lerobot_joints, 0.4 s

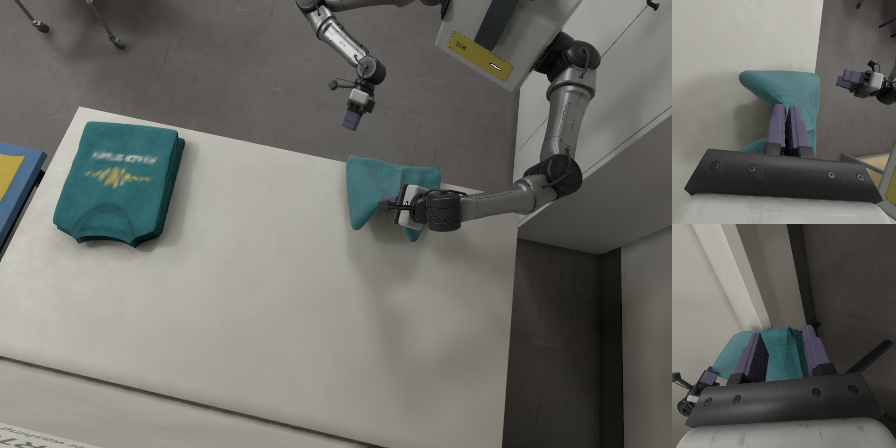R joints 49 60 -70 140 11 -69 -21, 459 -200 10, 83 20 -53, -51 -14 -85, 45. L joints 91 22 -74 59 -64 78 -23, 672 72 183, 0 -67 -74, -86 -38 34, 5. Torso joints 144. Base. Camera 1088 184 1138, -29 -18 -94, -61 79 3
{"right_j1.pos": 48.7, "right_j2.pos": 59.6, "right_j3.pos": -69.8, "right_j4.pos": 140.0, "right_j5.pos": 11.1, "right_j6.pos": -69.4, "right_j7.pos": -20.7, "right_grip.pos": 47, "left_j1.pos": 90.9, "left_j2.pos": 22.4, "left_j3.pos": -74.4, "left_j4.pos": 59.3, "left_j5.pos": -64.1, "left_j6.pos": 78.1, "left_j7.pos": -22.8, "left_grip.pos": 5, "t1.pos": 144.0, "forward.pos": 0.0, "left.pos": 0.0, "turn_left.pos": 0.0}

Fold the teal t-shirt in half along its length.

{"right_j1.pos": 48.7, "right_j2.pos": 59.6, "right_j3.pos": -69.8, "right_j4.pos": 140.0, "right_j5.pos": 11.1, "right_j6.pos": -69.5, "right_j7.pos": -20.7, "right_grip.pos": 47, "left_j1.pos": 93.5, "left_j2.pos": 23.4, "left_j3.pos": -74.2, "left_j4.pos": 63.0, "left_j5.pos": -65.0, "left_j6.pos": 77.8, "left_j7.pos": -20.0, "left_grip.pos": 7, "t1.pos": 144.0, "forward.pos": 0.1, "left.pos": 0.0, "turn_left.pos": 0.0}
